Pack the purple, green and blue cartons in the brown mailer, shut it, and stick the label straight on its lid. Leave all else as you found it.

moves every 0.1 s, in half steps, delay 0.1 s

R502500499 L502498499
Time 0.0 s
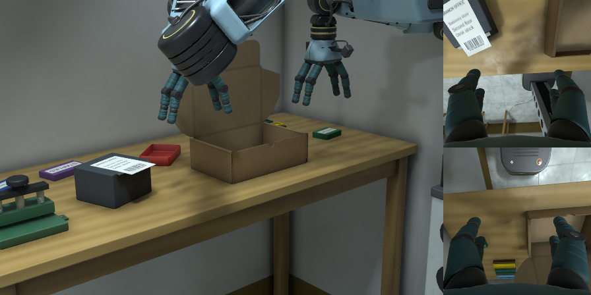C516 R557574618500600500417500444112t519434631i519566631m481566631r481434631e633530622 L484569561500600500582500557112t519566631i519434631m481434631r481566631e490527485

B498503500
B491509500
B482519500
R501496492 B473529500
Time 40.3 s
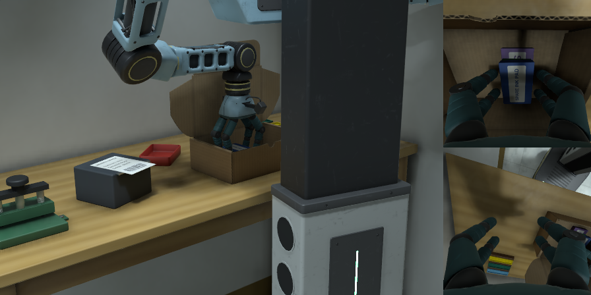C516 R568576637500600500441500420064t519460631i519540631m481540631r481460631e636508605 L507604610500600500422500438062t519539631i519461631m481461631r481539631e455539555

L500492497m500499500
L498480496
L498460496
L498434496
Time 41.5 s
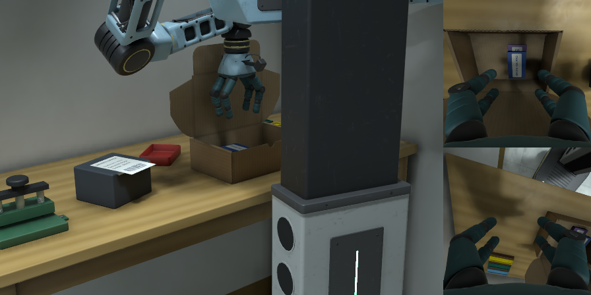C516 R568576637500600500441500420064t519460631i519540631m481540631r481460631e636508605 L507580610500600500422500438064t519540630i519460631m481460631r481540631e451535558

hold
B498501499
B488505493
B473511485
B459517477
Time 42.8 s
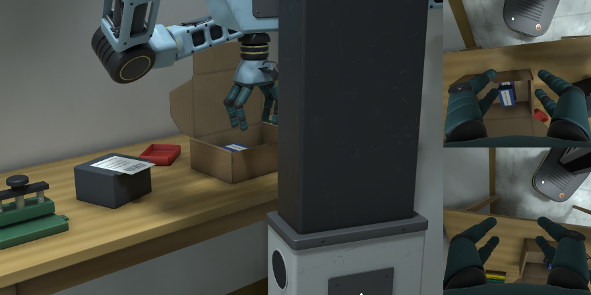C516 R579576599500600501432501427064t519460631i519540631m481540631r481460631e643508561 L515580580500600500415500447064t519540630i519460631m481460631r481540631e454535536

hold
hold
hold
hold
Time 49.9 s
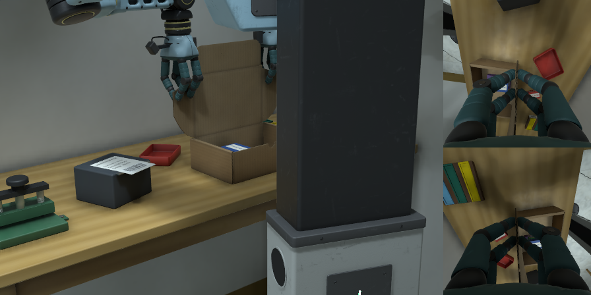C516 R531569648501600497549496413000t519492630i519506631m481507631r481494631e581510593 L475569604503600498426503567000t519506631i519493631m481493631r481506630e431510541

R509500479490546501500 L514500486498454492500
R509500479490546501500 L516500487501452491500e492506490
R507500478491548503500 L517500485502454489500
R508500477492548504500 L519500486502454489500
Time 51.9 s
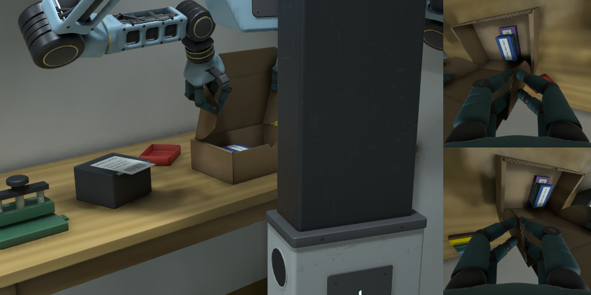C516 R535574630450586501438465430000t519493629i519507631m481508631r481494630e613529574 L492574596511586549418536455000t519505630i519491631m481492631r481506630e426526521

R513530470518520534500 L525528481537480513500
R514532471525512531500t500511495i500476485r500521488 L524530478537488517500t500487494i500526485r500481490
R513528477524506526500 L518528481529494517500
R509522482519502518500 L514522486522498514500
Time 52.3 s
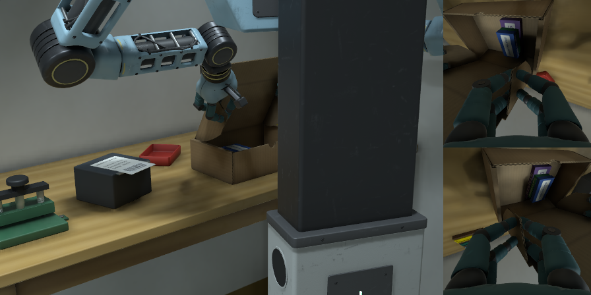C516 R537578626435575517437460433000t519493629i519507631m481508632r481494630e623533562 L495578593498574567421540453000t519505630i519491632m481492631r481506630e431533516

R505514489512500511500 L508512491513500509500
L503506495
hold
hold
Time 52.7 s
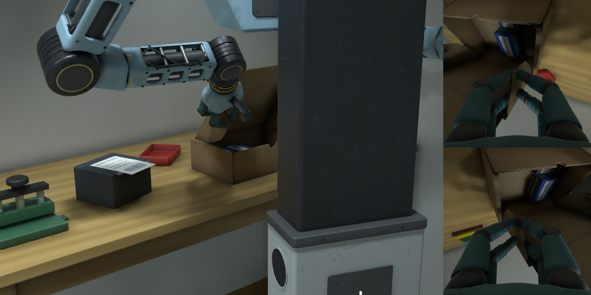C516 R538580625431569522439461431000t519493629i519507631m481508632r481494630e627533556 L497580592494569572419539456000t519505630i519491632m481492631r481506630e434536515

Rt500508497i500481490m500480489r500516492
Rt500503499i500493497m500493497r500506498
Rt500499500i500501500m500501500r500499500 Li500526483m500524485r500481490
Rt500497500i500503500m500503500r500497500
Rt500495500i500504500m500505500r500495500
Rt500481501i500519499m500519499r500481500
Rt500466500i500528499m500528499r500465499
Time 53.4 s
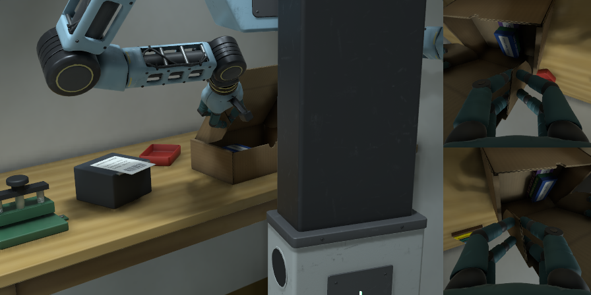C516 R538580624431569522439461431007t519488630i519511632m481513632r481490631e627533555 L497580592494569572419539456000t519505630i519491631m481492631r481506630e434536514

Rt500453497i500536499m500534499r500461499
Rt500458498i500538500m500537499r500462500 Lt500488494r500482491
Rt500482500i500529499m500528499r500474500
Rt500495502i500517499
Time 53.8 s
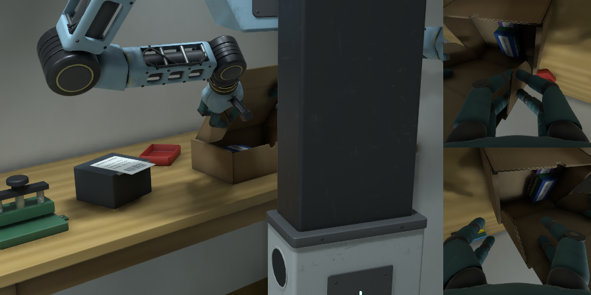C516 R538580624431569522439461431098t519437629i519552632m481552632r481447632e627534555 L497580592494569572419539456000t519505630i519491631m481492631r481506630e434536515

hold
Rt500500501
hold
R501496498
R507484490
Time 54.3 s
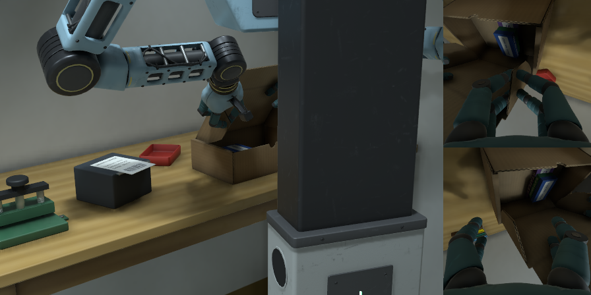C516 R538580625431569522439461431110t519437631i519563631m481563631r481437631e627534555 L497580592494569572419539456000t519505630i519491631m481492631r481506630e434536515

R517468482500498500500
R532454481502494497500
R548450489504488493500
R555456515510474485500 Lt500488495i500527483m500525484r500483492
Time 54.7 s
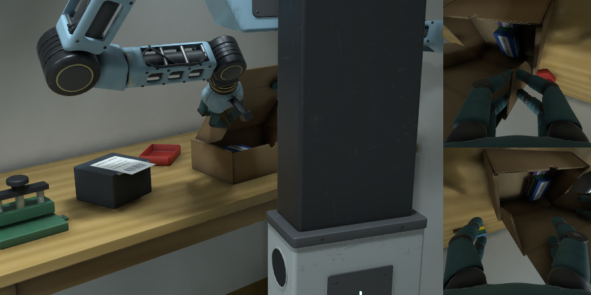C516 R542575622431569522440462430110t519437631i519563631m481563631r481437631e630531555 L497580592494569572419539456000t519505630i519491631m481492631r481506630e434536515

R554466538516460477500
R537466549519450472500
R518462546521446468500
R503458536521446468500
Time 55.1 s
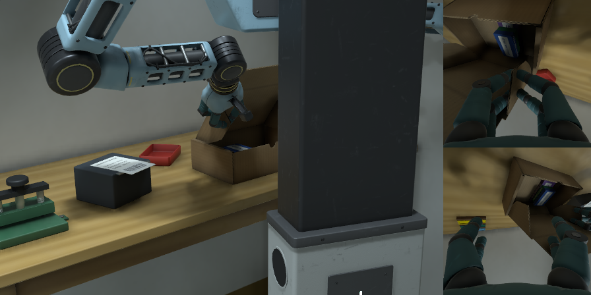C516 R550569628437577513454477414110t519437631i519563631m481563631r481437631e633525560 L497580592494569572419539456000t519505630i519492631m481492631r481506630e434536515

R497458534522446467500
R493456532522444467500
R492454531522444467500
R483452525522444467500
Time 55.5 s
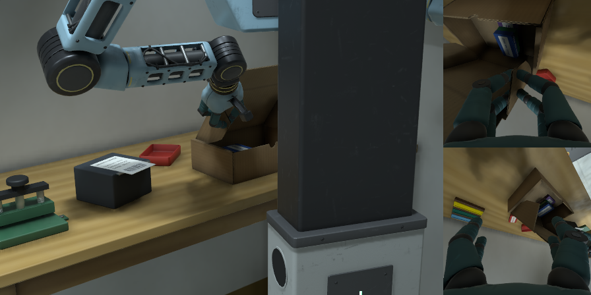C516 R550562634450587504483495402110t519437631i519563631m481563631r481437631e626522571 L497580592494569572419539456000t519505630i519492631m481492631r481506630e434536515

R475448519522446467500
R465444513522446467500
R455442506522446467500
R442442497522446467500 Lt500488495i500528482
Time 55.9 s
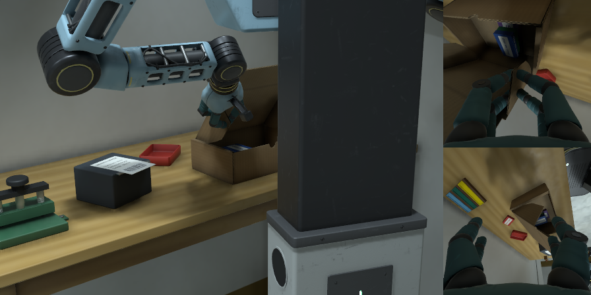C516 R546553638467594502517508402110t519437631i519563631m481563631r481437631e617517581 L497580592494569572419539456000t519505630i519492631m481492631r481506630e434536515

R430444487521446468500
R413454468519452472500
R399468449516460477500
R393484433512468482500
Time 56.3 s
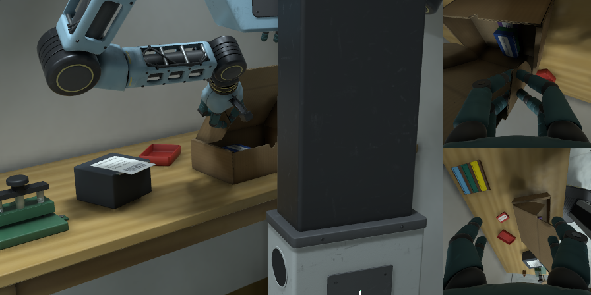C516 R534545635484598507548514413110t519437631i519563631m481563631r481437631e605512589 L497580592494569572419539456000t519505630i519492631m481492631r481506630e434536515

R395496430511476488500e427490516
R416518439507484493500e445490511
R438536452503490495500
R465548469
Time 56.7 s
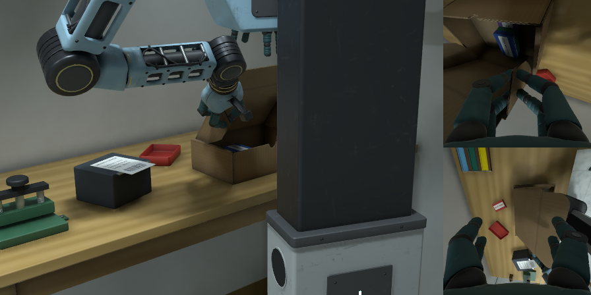C516 R517545625491599511561514422110t519437631i519563631m481563631r481437631e592510593 L497580592494569572419539456000t519505630i519492631m481492631r481506630e434536515

R483546482
R495530489 Lt500489495i500528481m500526483r500484492
hold
hold
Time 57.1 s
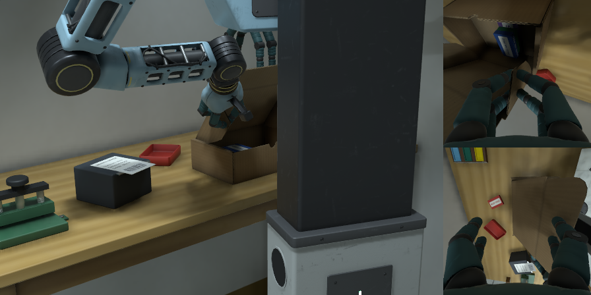C516 R514552622492599511562514423110t519437631i519563631m481563631r481437631e590512592 L497580592494569572419539456000t519505630i519492631m481492631r481506630e434536515

R499500497
hold
hold
hold
R500498500
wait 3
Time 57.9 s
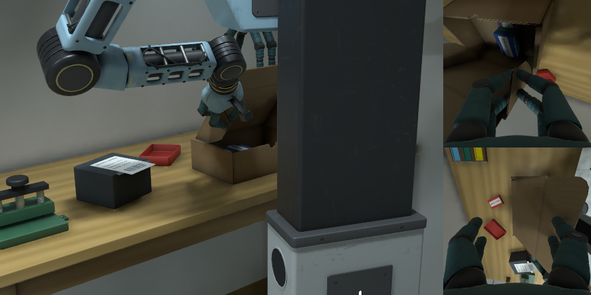C516 R514552622491599511562514423110t519437631i519563631m481563631r481437631e590512592 L497580592494569572419539456000t519505630i519492631m481492631r481506630e434536515

Lt500492497i500522487m500521488r500488495
Lt500497499i500508496m500507496r500496498
Lt500501500i500499500m500499500r500501500
Lt500503500i500497500m500497500r500503500
Lt500506500i500496499m500496499r500505500
R501500498 Lt500519500i500484499m500484499r500519500
Lt500533499i500474500m500473499r500529501
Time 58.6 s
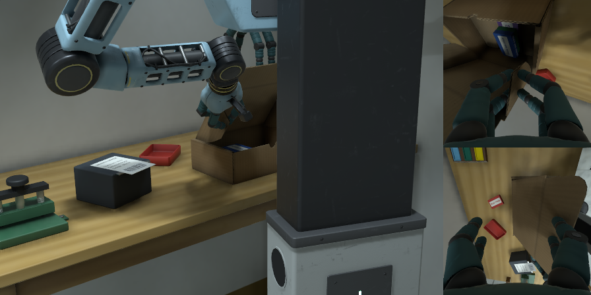C516 R514552622491599511562514423110t519437631i519563631m481563631r481437631e590512592 L496580592494569572419539456005t519509631i519488631m481488631r481509630e434536514

Lt500543497i500467500m500466500r500536501
Lt500538498i500466500m500466500r500536501
Lt500520500i500476499r500525500
Lt500505501r500514499
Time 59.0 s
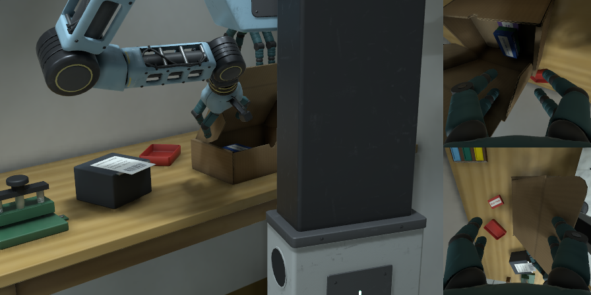C516 R514552622491599511562514423110t519437631i519563631m481563631r481437631e590512592 L497580592494569572419539456082t519553630i519456632m481455632r481544632e434536514

hold
L502496497t500498501r500502499
L509484487
L514468476
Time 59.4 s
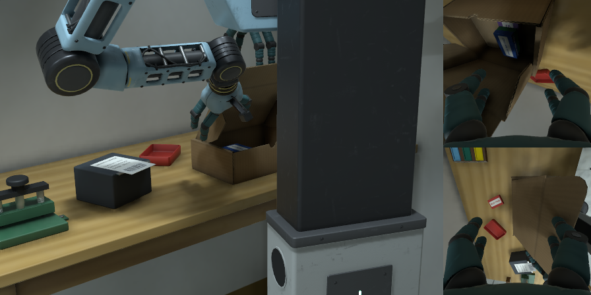C516 R514552622491599511562514423110t519437631i519563631m481563631r481437631e590512592 L497580592494569572419539456100t519559631i519443631m481443631r481558631e434536514

L508454460498500499500
L490452447492500497500e471480486
L451468451480502494500e442456476
L417488466466504489500
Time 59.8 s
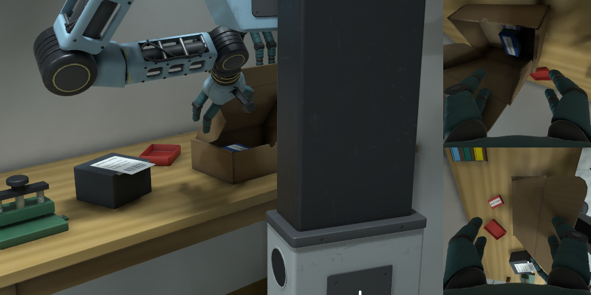C516 R514552622491599511562514423110t519437631i519563631m481563631r481437631e590512592 L498574586495570571419539456099t519558631i519443631m481442631r481558631e432535513

L397504499451504484500
R499500497 L398510530441506477500
R507508490 L400516563438504478500
R518518481m500503499 L403518584441504477500
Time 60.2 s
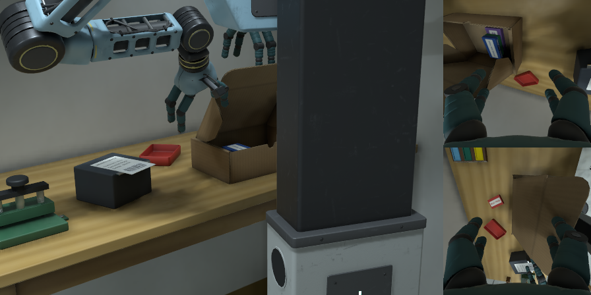C516 R513552621491599511562514423110t519437631i519563631m481561632r481437631e590512592 L483574583503586551421533449099t519558631i519442631m481441631r481558631e420524510

R527528470m500504499 L412524603448502480500
R534538463 L431526610459502482500
R538548453m500504499 L472532614470502487500
R541560450 L515538611479502491500
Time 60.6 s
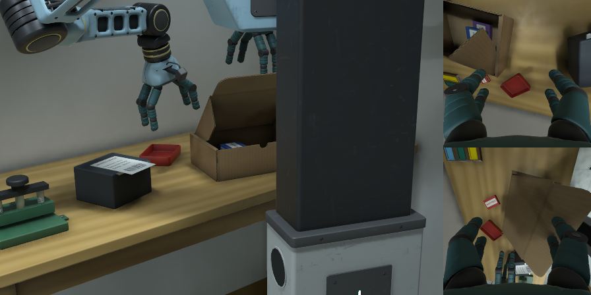C516 R517556618491599511562514423110t519437631i519563631m481562631r481437631e594515590 L467579599515597521423525441099t519558631i519442631m481442631r481558631e421519521

R541572450498500499500 L556538603
R540582455497500498500 L582538593
R534588460495500497500 L598540584
R528592466493500493500 L596544576
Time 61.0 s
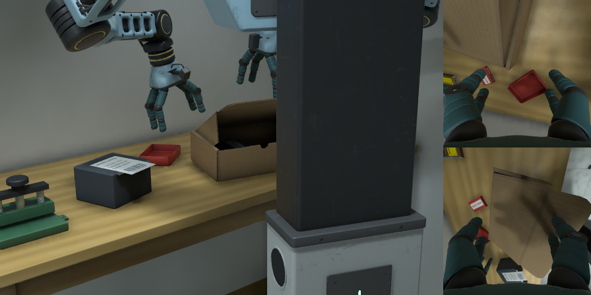C516 R523568610492599510562513422110t519437631i519563631m481564631r481437631e602520586 L473585617520597511424523440099t519558631i519442631m481442631r481558631e437521539

R521592473491500492500 L574560552
R516590479489500491500m500501499 L548574525
R511580483 L527568499
R507570486498500499500 L517548485502498501500
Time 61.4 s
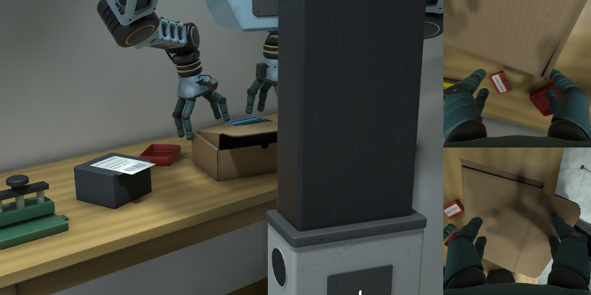C516 R528584605496600505562506422110t519437631i519563631m481564631r481437631e603524582 L487595628520597511424523439100t519558631i519442631m481442631r481558631e457521550

R504558491510500507500 L511526483
R502548497521500516500m500499500 L507510490
R499538502529500524500m500499501
R498534503534500528500
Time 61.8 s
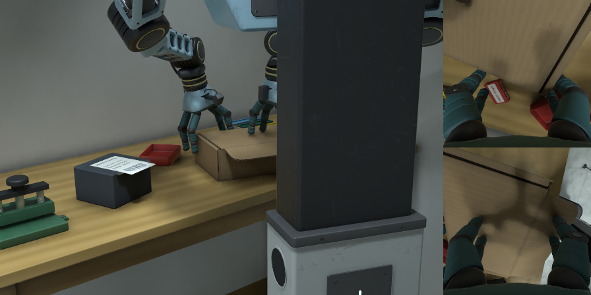C516 R528595603495600508562509422112t519437631i519565630m481565630r481437631e604527579 L489602626520597512424523439100t519559631i519442631m481442631r481558631e460523550

R496536507538500530500m500499501 Lt500498500
R494532508538500530500i500494503
R494530508533498529500i500489504 L499500502500500500500
R498526503528498526500i500486506 Lt500497501
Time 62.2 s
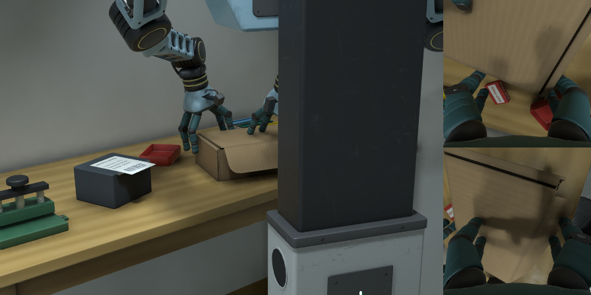C516 R528599604480594527558534426112t519436631i519573627m481565631r481436630e611529574 L489601626519597512424523439101t518559630i519442631m481442631r481558631e461523550

R508520491523498520500t500502500i500481507m500495501r500503501
R517516482i500478508
R516504484507498507500i500475509m500493502
R512488486497500498500t500504501i500477507m500497501r500506502 Lt500497501
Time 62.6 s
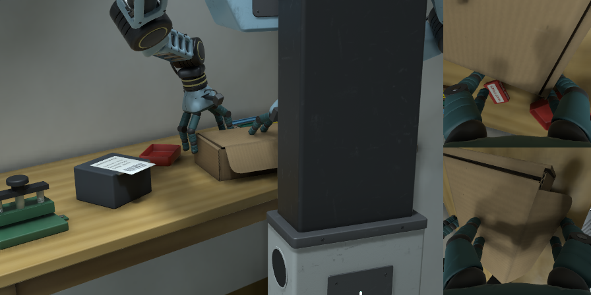C516 R529602603470587538554548431112t519434630i519572627m481564630r481433630e617531569 L489602626519597512424522439101t518559631i519441631m481442631r481558631e461522550

R502474497491500492500t500505502i500480506m500500501r500507503
R492462509486500488500t500505502i500482505m500501500r500507503 Li500501501
R483456518484498487500
R476454525484498487500t500504502r500506502 Lt501497501
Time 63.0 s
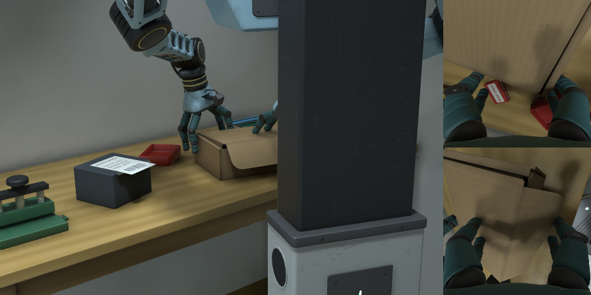C516 R530599601473590535555544429111t519436631i519564631m481562631r481435631e618529570 L489602627519597512424522438101t518558631i519441631m481442631r481558631e461523550

R473454530r500505502
R473456533495502497500i500481504
R482464531494510501500 Li500502500
R488474528495518504500t500498499 L504498493
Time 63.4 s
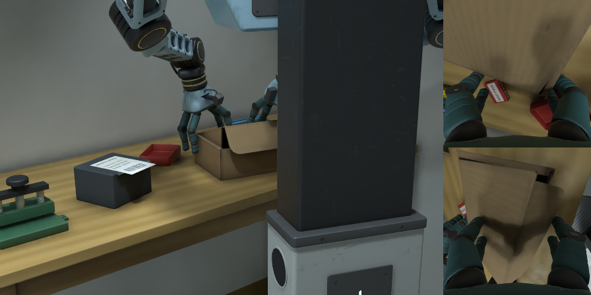C516 R527592606478593528557536427105t519440632i519561632m481563631r481438632e613527576 L489602627519597512425522438101t519558631i519441631m481442631r481558631e461523550

R492480526494522506500t500497499i500489502r500502500
R495484526494524506500i500493501r500498499 Lt499497500i500503500
R496488524493524507500i500495501r500496499
R497492522493526507500i500497501r500496499 Li500503501
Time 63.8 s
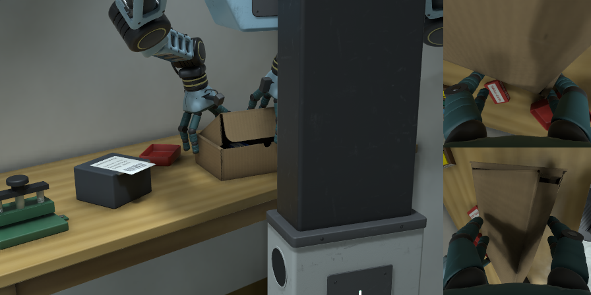C516 R525589610479594527548534419100t519438632i519554634m481563631r481441633e611527577 L489602627519597512424522438101t519558631i519441631m481442631r481558631e460523550

R497494522493526507500i500499500
R497496522492526504500i500499500r500499499
R496498521492524502500i500500499
R496500521490522501500i500499500
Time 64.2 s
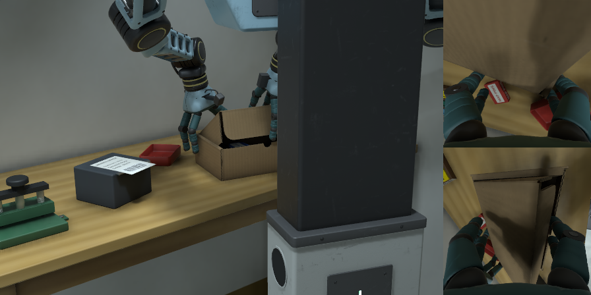C516 R525588614479595525534531411105t519437632i519558632m481563631r481437632e609527577 L489602627519597512424522438101t518558631i519441631m481442631r481558631e460523550

R494504516488514497500i500499501 Li500504501
R496504509487508491500i500500501
R497506501484502487500 Lt500498501
R501508496483502486500m500497501
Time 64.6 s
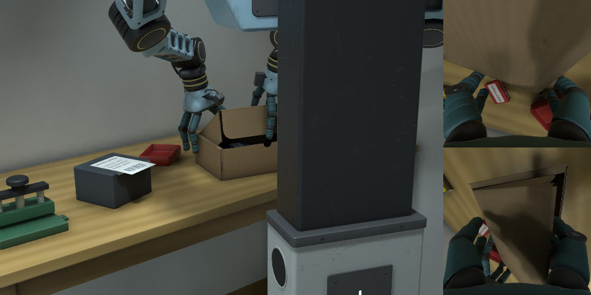C516 R525589617484597520525524406107t519437632i519561632m481565630r481437631e605528579 L489602627519597512424522439100t518558631i519441631m481442631r481558631e460523550

R503510492483502486500i500500499
R506510492483502486500m500496502 Li500504501
R507510490484500487500m500495502 Lt501497501
R507508490486500488500t500501500i500501500m500494502
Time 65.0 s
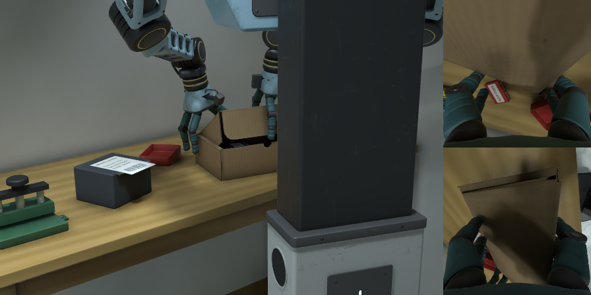C516 R526591616491599510526512404109t519436631i519561631m481566630r481437631e601528580 L489602627519597512424522438101t518558631i519441631m481442631r481558631e460523550

R506508492489500491500m500493502 Lt501498501i500505501
Rt500506502
R505502496500502500500t500507502i500501500m500493502r500502501 Lt500498500
R506496494507502507500
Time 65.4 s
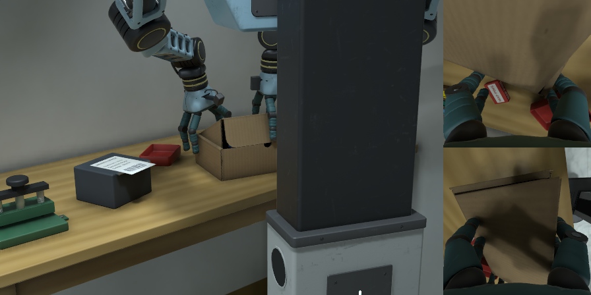C516 R527592614497600505528506404112t518433629i519562631m481565630r481435630e598527581 L489602627519597512424522439100t519558632i519442631m481442631r481558631e461523550

R508490491514502514500t501508503r500503501
R511482488519502518500m500493503
R519470475521502519500t501506502r500501500
R531462461519500515500m500494502 Lt499499500
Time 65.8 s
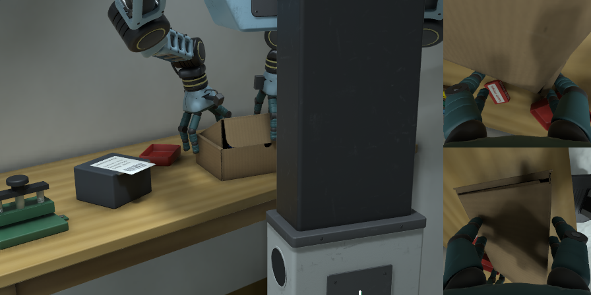C516 R528591613490599513526515405108t519439632i519563631m481563631r481437631e604528579 L489602627519597512424522439099t519557631i519442631m481442631r481558631e460523550

R544460445514500512500t500498500r500499500
R549470437t499496499
R539502449498500499500 Lt500499500
R523536470490500493500m500502499 Li500503500
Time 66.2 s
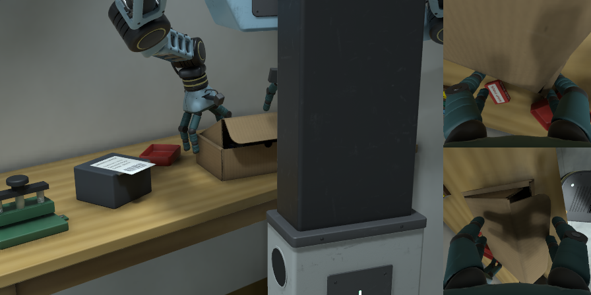C516 R534585606483596522525526407108t519439632i519563631m481559633r481437631e617526574 L489602627519597512424523439098t518557631i519443631m481442631r481558631e460523550

R506558487488500489500m500504499 Li500502500
R502560494488500489500m500505499 Lt500500501
R499550497491500492500m500503499 Li500501500
R499536497493500496500 Li500500501
